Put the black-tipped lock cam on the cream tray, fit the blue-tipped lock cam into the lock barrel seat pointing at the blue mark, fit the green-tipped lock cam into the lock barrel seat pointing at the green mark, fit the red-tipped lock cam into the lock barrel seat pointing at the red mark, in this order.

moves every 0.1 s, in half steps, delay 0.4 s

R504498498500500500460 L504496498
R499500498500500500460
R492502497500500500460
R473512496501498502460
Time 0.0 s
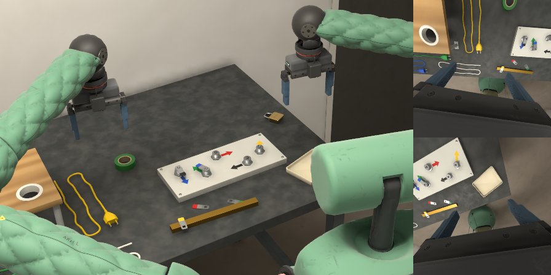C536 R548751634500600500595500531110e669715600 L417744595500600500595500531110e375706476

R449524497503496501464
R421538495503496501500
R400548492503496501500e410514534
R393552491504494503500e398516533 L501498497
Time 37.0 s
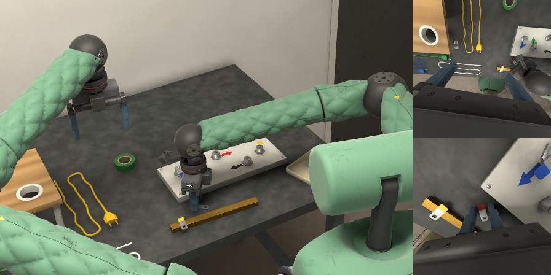C536 R471815603500600500518500598028e596738613 L417744595500600500595500531110e375706477

hold
hold
hold
R501490497
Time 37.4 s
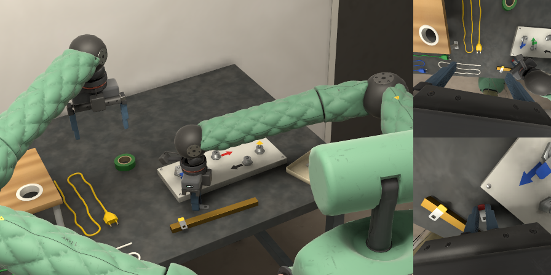C536 R471815603500600500518500598015e596738613 L417744595500600500595500531110e375706477

R501478497
R502452499e492476497
R504430503500504500500
R506420508499514498500
R513428516497526499500
R520450535495550498500
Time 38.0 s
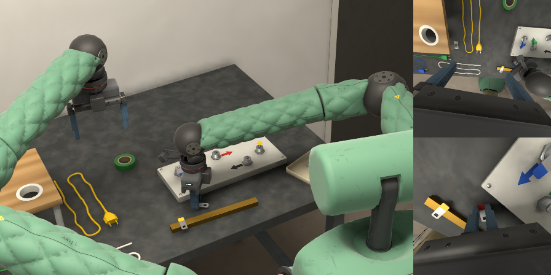C536 R471812603500600500517500598015e596738613 L417744595500600500595500531110e375706477

R528478551494574496500e514500502
R532492564490592498500e521502503
R533494571491602500500e529508503
R534496572490604503500e536516504
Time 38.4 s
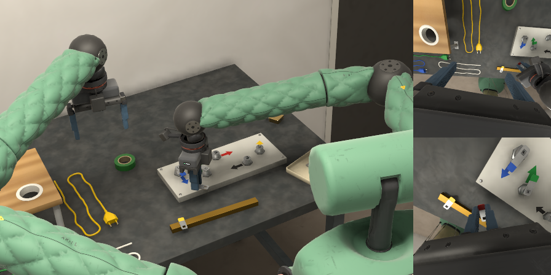C536 R472797606500600499532501595015e598729613 L417744595500600500595500531110e375705477

R534496572491606505500e536516504
R534496572492604506500e539510503
R532496573493606508500e537506502
R532496576496604509500e534506501
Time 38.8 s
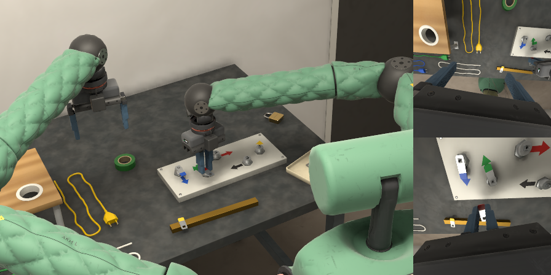C536 R479796620498600492586506552015e605728613 L417744595500600500595500531110e375706477

R532498578496606511500e536504500
R532504573499598512500e527502500
R529510566500588509500
R523522549501566506500
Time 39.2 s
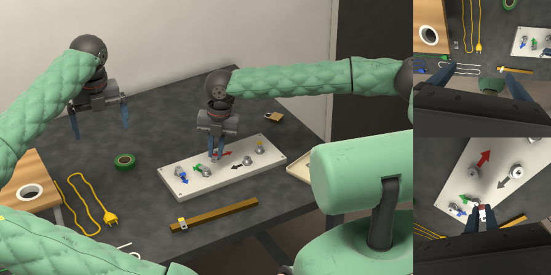C536 R486796636486599492596511475015e615728614 L417744595500600500595500531110e375706476

R516532532503544505500
R511528517502524504500
R507516505
R503504501500502500500
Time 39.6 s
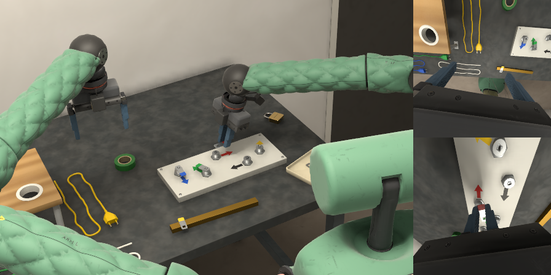C536 R492798652478597503557516420015e624727613 L417744595500600500595500531110e375706476

hold
hold
hold
R497502495
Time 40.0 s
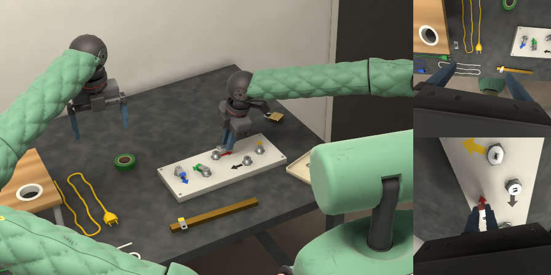C536 R493804655477597508544518412015e626729613 L417744595500600500595500531110e375706476

R491508491
R491508491
R495504494
R496500497
R496498500
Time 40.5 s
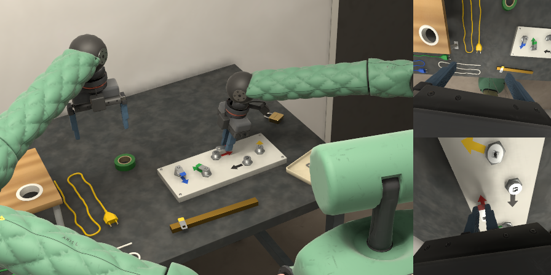C536 R492804655477597508544517412015e626730614 L417744595500600500595500531110e375706476

R494498501
R496498500501500497500e474506502
R497498499499500494500e471502501
R499498498497500490500e462498501
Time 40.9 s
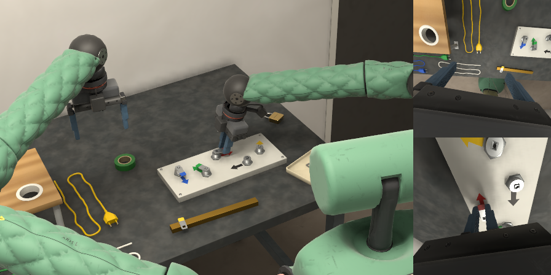C536 R491806654477597508544517412015e624731614 L417744595500600500595500531110e375706476

R499498498495500487500
R501496497495500480500
R501496497495502480500
R501498497493500481500
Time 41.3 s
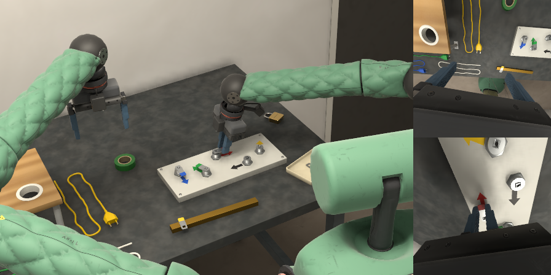C536 R490806654480598507545515412015e621730614 L417744595500600500595500531110e375705476

R503498496495500487500
R503498496498500492500
R504498498498500496500
hold
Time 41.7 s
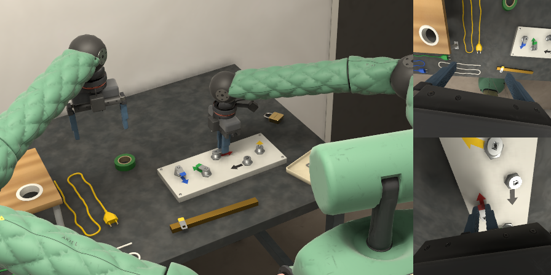C536 R490806654495600503546505411015e613727614 L417744595500600500595500531110e375706476

hold
R503498496500500500513
hold
hold
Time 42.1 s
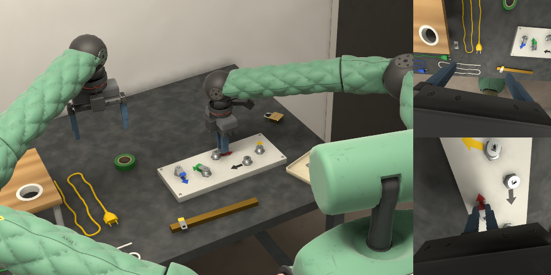C536 R490806654500600500546500411015e609726613 L417744595500600500595500531110e375706476

hold
R502496499
hold
hold
hold
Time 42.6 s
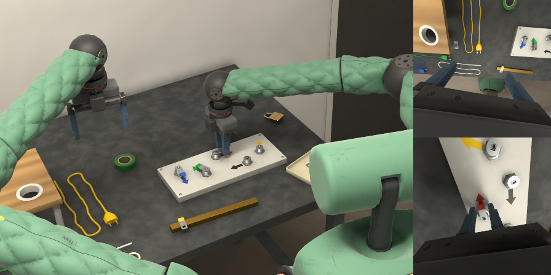C536 R490806654500600500546500411028e609726613 L417744595500600500595500531110e375706476

R502492499
R504482498500500500540
R504460498500500500540
R505436497500500500540e491478496
R511410490500500500540e499464494
R521398483500500500540e510460493
R529404478501500502520e519460493
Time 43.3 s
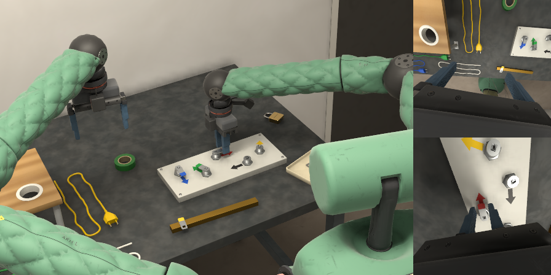C536 R490805654501600500546500411029e609726613 L417744595500600500595500531110e375706476

R537418472
R540442469
R540470469
R536488473
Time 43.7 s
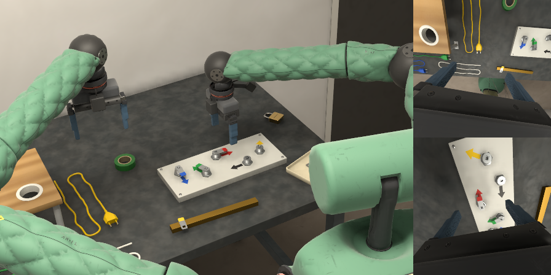C536 R492788652501600500546500411109e612717612 L417744595500600500595500531110e375705476

R529494477
R521496483
R512498492
hold
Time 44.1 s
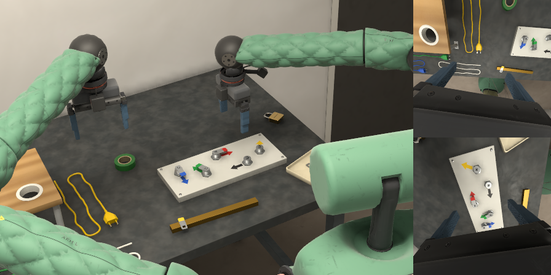C536 R500775646500600501546501411110e622710610 L417744595500600500595500531110e375706476

R504498498
hold
hold
hold
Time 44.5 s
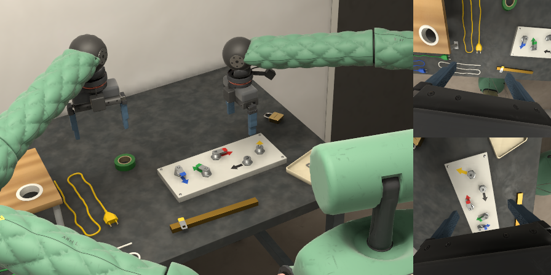C536 R504775643500600501546501411110e627710610 L417744595500600500595500531110e375706476

hold
hold
hold
hold
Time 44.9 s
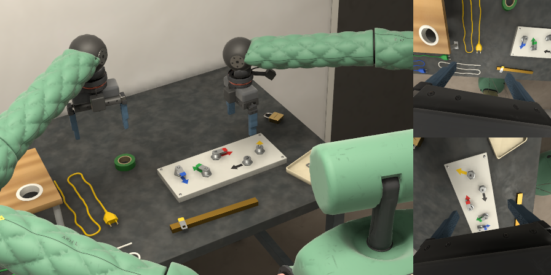C536 R504775643500600500546500411110e627710610 L417744595500600500595500531110e375706476

hold
hold
hold
hold
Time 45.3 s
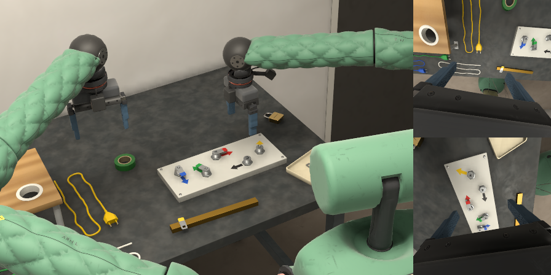C536 R504775643500600500546500411110e627710610 L417744595500600500595500531110e375706476

done
